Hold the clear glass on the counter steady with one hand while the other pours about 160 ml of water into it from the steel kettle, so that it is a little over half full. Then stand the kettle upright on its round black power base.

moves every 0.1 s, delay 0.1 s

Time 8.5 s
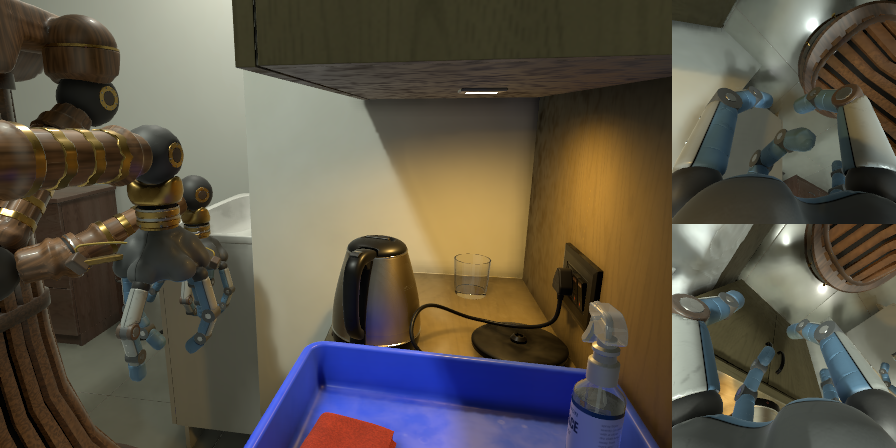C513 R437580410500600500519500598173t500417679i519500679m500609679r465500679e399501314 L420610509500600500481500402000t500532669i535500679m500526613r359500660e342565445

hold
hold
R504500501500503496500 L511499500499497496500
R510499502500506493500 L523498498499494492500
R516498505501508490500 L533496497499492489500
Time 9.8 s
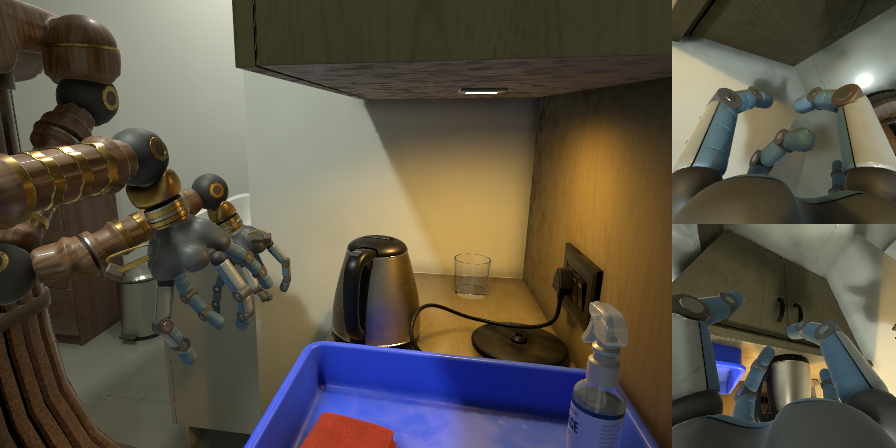C513 R457575420537592512550470581173t500417679i519500679m500609679r465500679e395514315 L463600513545588511509508401000t500532669i535500679m500526613r359500660e351564443

R516489514511511490500 L537477518509496483500
R516488513511510491500e491522503 L534474517510498483500
R516487512512510491500e490523504 L532471516511499483500
R516488511512511491500e489526505 L530469513511499483500
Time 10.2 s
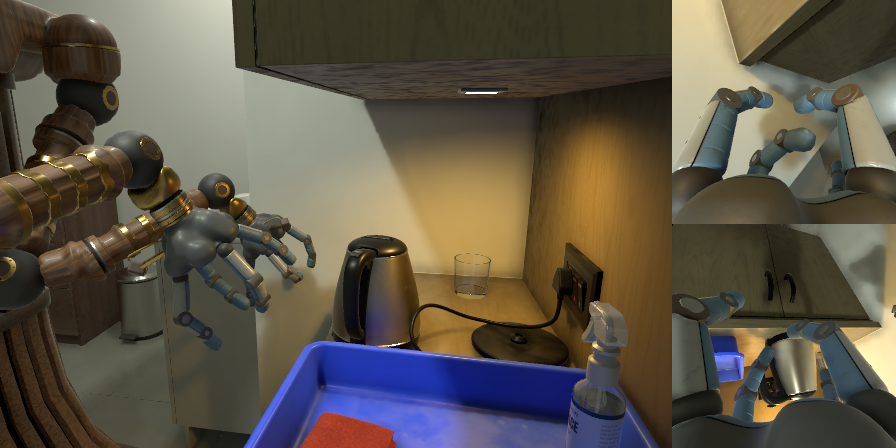C513 R465570426552583519556450566173t500417679i519500679m500609679r465500679e392524316 L480589520564573524517517403000t500532669i535500679m500526613r359500660e352568447

R515489510512511491500 L528468511511500483500
R515491509511510490500 L526467507511502484500
R516494507511510490500 L524468503511504484500
R516496506511511490500 L522470498510505484500
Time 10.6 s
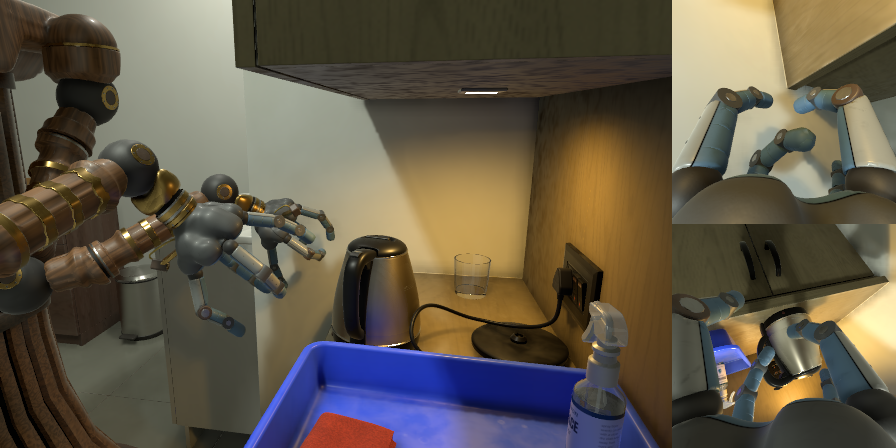C513 R472566429564573523557434548173t500417679i519500679m500609679r465500679e388536320 L491576523577554533521526406000t500532669i535500679m500526613r359500660e351573453

R516498504511511490500 L521473493509506484500
R516500502510511489500 L519475488508508484500
R515501500510511489500e479534515 L516477484507509484500
R514501498510511489500 L514478482507510485500
